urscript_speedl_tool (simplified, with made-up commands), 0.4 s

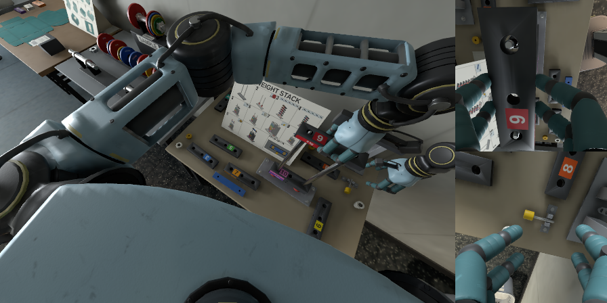R 543 552 153, 0 100 1, 33 -1 94, 58, tips 19 -17 131, 19 57 131, -19 58 131, -19 -17 132. L 264 350 179, 3 100 7, -58 7 -81, 43, tips 19 10 130, 19 -50 131, -19 -49 132, -19 10 131. Base. Camera 713, 0 90 44, 100 0 0

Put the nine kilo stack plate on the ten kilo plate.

right: speedl(in_tool([0.000, 0.000, 0.000, 0.00, 0.00, 0.00]), a=5)
right: rq_move(123)
right: set_thumb([0.000, 0.000, 0.000])
right: set_index([0.000, 0.000, 0.000])
right: set_middle([0.000, 0.000, 0.000])
right: set_ring([0.000, 0.000, 0.000])
left: speedl(in_tool([0.000, 0.002, 0.019, 0.00, 0.00, 0.00]), a=5)
left: rq_move(191)
left: set_thumb([0.000, 0.000, 0.000])
left: set_index([0.000, 0.000, 0.000])
left: set_middle([0.000, 0.000, 0.000])
left: set_ring([0.000, 0.000, 0.000])
set_base([0.000, 0.000, 0.000])
